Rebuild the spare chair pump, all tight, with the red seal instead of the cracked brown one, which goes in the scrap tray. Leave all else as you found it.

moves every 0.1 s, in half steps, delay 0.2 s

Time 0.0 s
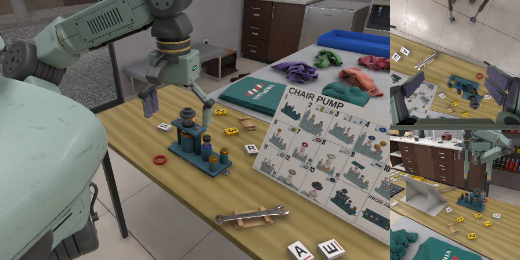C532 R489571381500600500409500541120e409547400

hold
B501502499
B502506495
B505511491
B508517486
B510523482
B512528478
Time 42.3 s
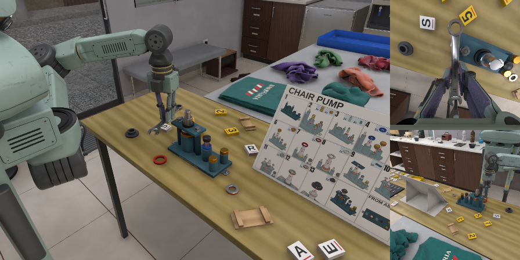C532 R472608453500600499590499457016e384566456

R482536605502516500500e494504499
R482534605502516500500e498508502
R482538607502516500500e504524509
R483542603502516500500
R484544599502516498500
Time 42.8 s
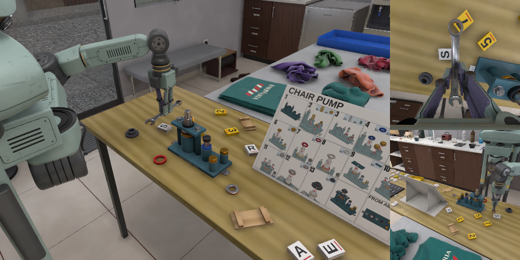C532 R467617481500600499583500444016e382572458

R485548593502516498500
R488550575502514500500
R493550550502510500500
R497548526
R500546510502504498500
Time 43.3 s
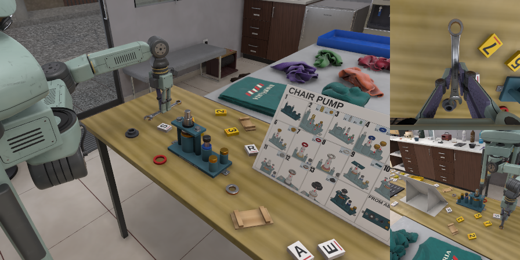C532 R463630506500600499574499433016e386580461

R502534500502502500500
R500522500500500500518
R502508500
hold
hold
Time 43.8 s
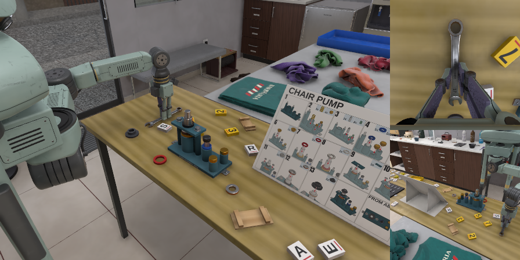C532 R462640509500600500572500430016e386585462

hold
hold
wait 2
R500486500
R500472500
R500460500502502500500
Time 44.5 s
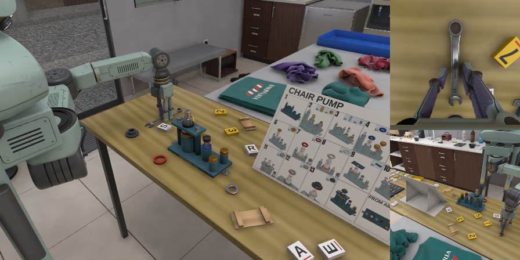C532 R463640509500600500572500431034e386586462

R500458498500506500500
R501460494500518500500
R503466493500530500500
R504470489500536500500
R505472485500538500500
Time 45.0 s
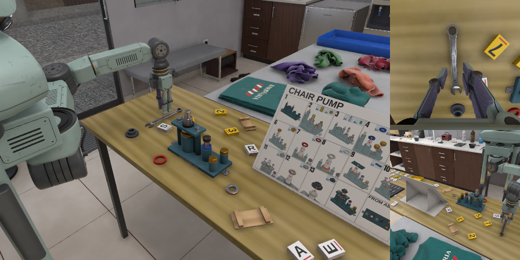C532 R463630509500600500565500424034e386581462

R508474481500538500500
R510476478500538500500
R511478476500540500500
R509478475500540500488
R509478475500540500500e499476494
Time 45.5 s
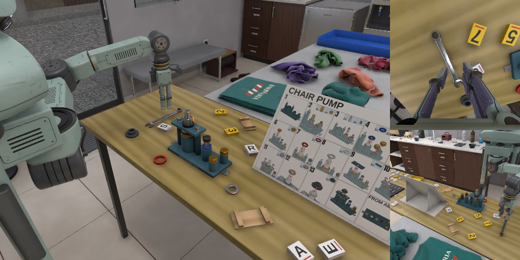C532 R465623504500600500535500406034e386578461

R511480474500538500500e500468492
R511480474500538500500
R509482473498538502500
R509482475498538502500
R511482474500538500500
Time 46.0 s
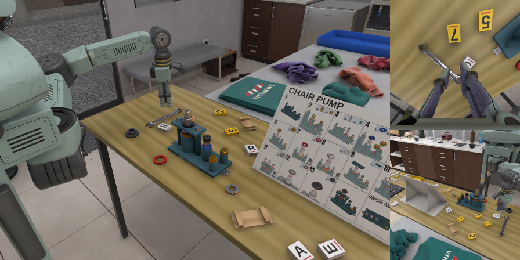C532 R467617497500600501500501400022e386573460

R511484472500538500500
R511484472500538500500
R511484474500538500500
R511482472500540500500e503484496
R511482474498538500500e502468490
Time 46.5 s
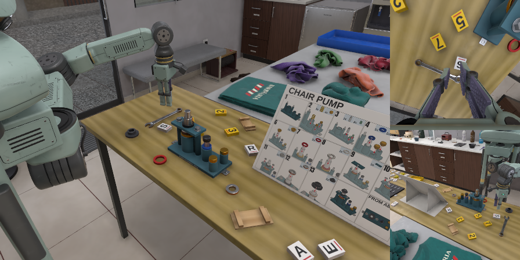C532 R470613490500600500465500406022e387572460

R509484471498538500500e501474492
R509484473500538500500
R511484474500538500500
R511484472500538500500
R511484472500538500500
